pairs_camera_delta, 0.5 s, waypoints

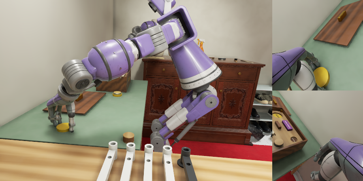R -92 -295 1484, -3 96 26, -92 7 -38, 26, tips 15 26 124, 24 67 125, 6 68 125, -10 40 66. L -254 122 637, -4 96 27, 83 18 -53, 64, tips 15 -7 125, 24 -86 125, 6 -86 125, -10 -40 66. Base. Camera 1072, 4 -96 -27

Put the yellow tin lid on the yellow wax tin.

R: position x=+0 y=+0 z=+0 grip=+1 thumb thumb_x=+0 thumb_y=+0 thumb_z=+1 index index_x=+0 index_y=+0 index_z=+0 middle middle_x=+0 middle_y=+0 middle_z=+0 ring ring_x=+0 ring_y=+0 ring_z=+0 | L: position x=+0 y=+0 z=+0 rotation rx=+0.0 ry=+0.0 rz=-0.1 grip=-13 thumb thumb_x=+0 thumb_y=-5 thumb_z=+0 index index_x=+0 index_y=+9 index_z=+0 middle middle_x=+0 middle_y=+9 middle_z=+0 ring ring_x=+0 ring_y=+0 ring_z=+0 | base forward=+0 left=+0 turn_left=+0.0
